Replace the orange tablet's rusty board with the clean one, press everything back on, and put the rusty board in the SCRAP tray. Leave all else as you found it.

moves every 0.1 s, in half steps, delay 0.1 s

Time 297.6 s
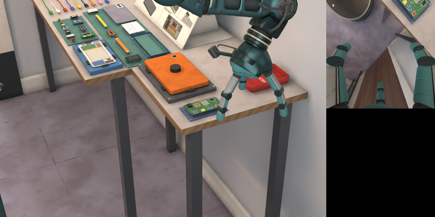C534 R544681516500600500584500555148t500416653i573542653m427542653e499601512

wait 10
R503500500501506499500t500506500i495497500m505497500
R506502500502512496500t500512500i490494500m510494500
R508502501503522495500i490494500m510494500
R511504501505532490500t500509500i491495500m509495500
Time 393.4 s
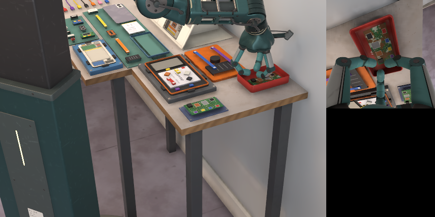C534 R559703587500600500459500409022t500481636i516509636m483510636e489629558

R442474462
R421488450
R412496446
R410500444500498500500
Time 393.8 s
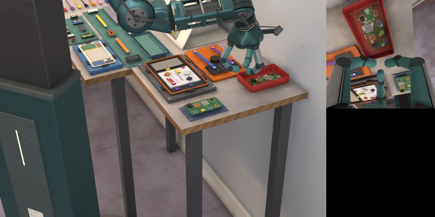C534 R548697580500600500459500409022t500481636i516509636m483510636e475637554

R409500442
R411500442
R412502444
R412502444
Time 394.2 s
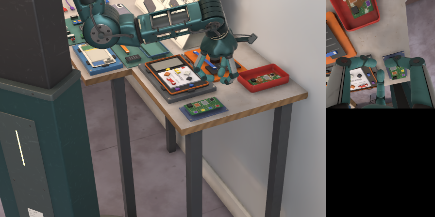C534 R529697568501600500460501409022t500481636i516509636m483510636e456644549

R412500446498498502500
R426500453
R445502466
R467502478
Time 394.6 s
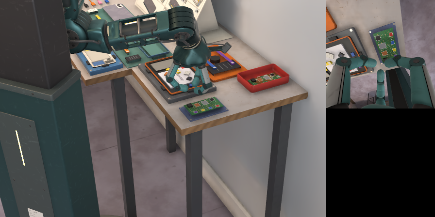C534 R511697557501600500460501408022t500481636i516509636m483510636e439645548

hold
hold
hold
hold
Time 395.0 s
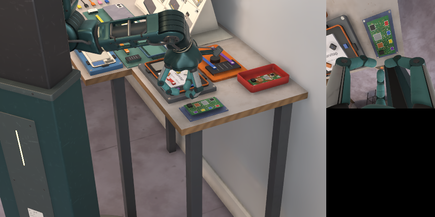C534 R507697554500600500460500408022t500481636i516509636m483510636e435645549

R510510500
R520524498
R520540498
R512548500
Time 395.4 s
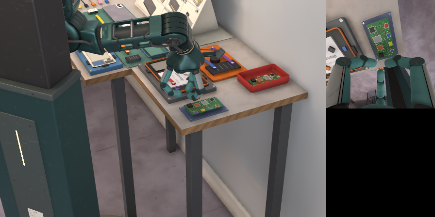C534 R509699554500600500460500408022t500481636i516509636m483510636e437645549

R504540501
R502526500
R500512500
hold
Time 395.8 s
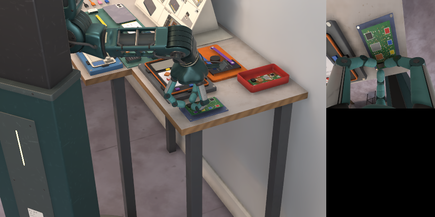C534 R511707554500600500460500408022t500481636i516509636m483510636e439645548

Ri501500501
hold
Rt500503501i499499501m502499501
Rt500504501i497498501m504498501
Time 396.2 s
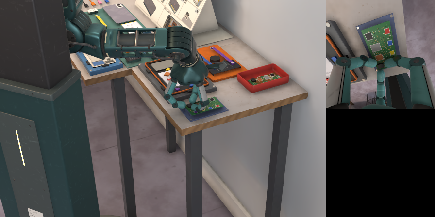C534 R511708554500600500460500408022t500481636i516509636m483510636e439645548

Rt500504501i496498501
Rt500504500i496498500m504498500
Rt500504500i496498500m504497500
Rt500499500i496498500m504497500
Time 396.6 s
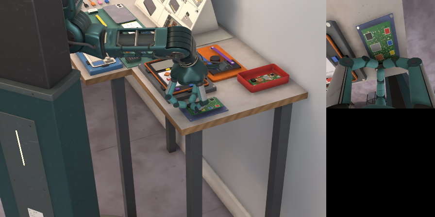C534 R511707554500600500460500408014t500485636i513508636m487508636e439645548

Rt500499500i499500500m501500500
Rt500503498i496498497m504498497
Ri495497496m505497496
R500500500t500504498i494497496
R500498500t500504498i494496496m506496496
R500494500t500504497i493496495m507496495
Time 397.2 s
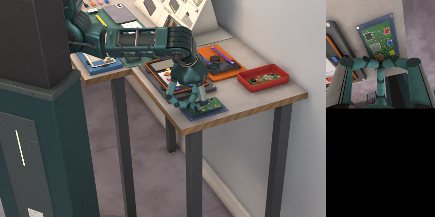C534 R511707554500600500460500408011t500486636i512507636m488507636e439645548

R500492500t500505497i492496495m508496495
R498486500i492495494m509495494
R498480500
R499474504t500506496i490495493m510495493
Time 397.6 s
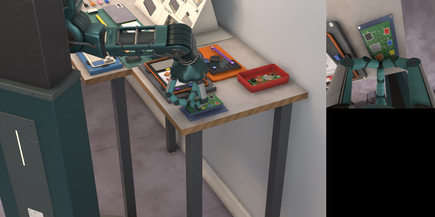C534 R511705554500600500460500408011t500486636i512507636m488507636e439645548

R494472511m511494492
R487474529t500507495i489494492m511494491
R479480549
R469488571
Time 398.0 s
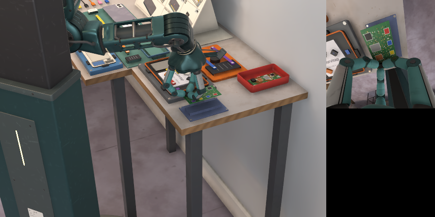C534 R509700558500600500460500408011t500486636i512507636m488507636e437645549

R462494589
R459498595
R460500597
R460500597
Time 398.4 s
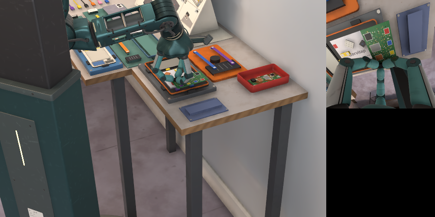C534 R502699574500600499460499408011t500486636i512507636m488507636e430644547

R458500598
R457500596
R461500595
R465502584
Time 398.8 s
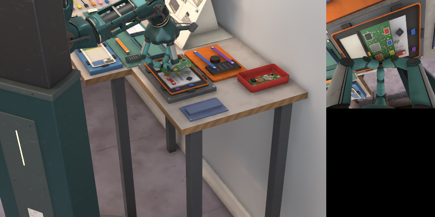C534 R492699597500600499460499408011t500486636i512507636m488507636e431644542

R470506569
R478512547
R487516527i488495492m512494491
R496510511i488495492m512494491
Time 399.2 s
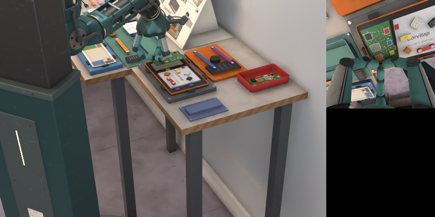C534 R487701610500600499460499408011t500486636i512507636m488507636e436645544

Ri488495492m512494491
Rt500507496i488495492m512495491
Ri488495492m512495491
R500502498i488495492m512495491
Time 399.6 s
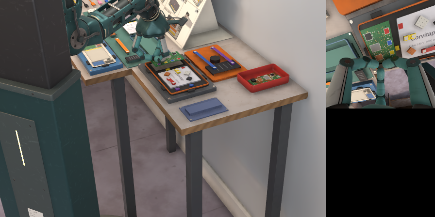C534 R487701610500600500460500408011t500486636i512507637m488507636e437645544

R500510498i488495491m512495491
R499518496500502500500i488495491m512495491
R500520498i488495491m512495491
R500516500i488495491m512495491
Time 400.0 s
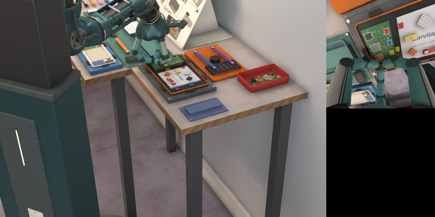C534 R487704610500600500460500409011t500486636i512507637m488507636e436645544

R498510502i488495491m512495491
R499504504i488496491m512495491
Ri488496492m512495491
R503502504i488496492m512495491
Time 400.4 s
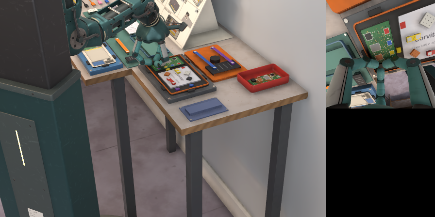C534 R487705610500600500459500409011t500486636i512507636m488507636e437645544

R504502501i488496492m512495491
R504502497i488496492m512495491
R502502498i488496492m513495491
R500502500i488496492m513495491
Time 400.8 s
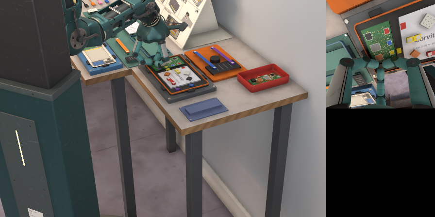C534 R487705610500600500460500409011t500486636i512507636m488507636e437645544

Ri488496492m513495491
Ri488496492m513495491
Ri488496492m513495491
Ri488496492m513495491
Rt500505497i491497494m510496494
Rt500502499i497499498m504499498
Rt500499500i501500500m499500500
Rt500498500i501501500m499501500
Rt500497500i502501500m498501500
Rt500497500i503502500m497502500
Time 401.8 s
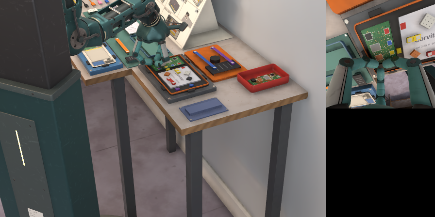C534 R487705610500600500460500409013t500485636i513507636m487507636e437645544

Rt500495500i505503500m495503500
Ri506503501m495503501
Rt500496501i505503501
Ri504502501
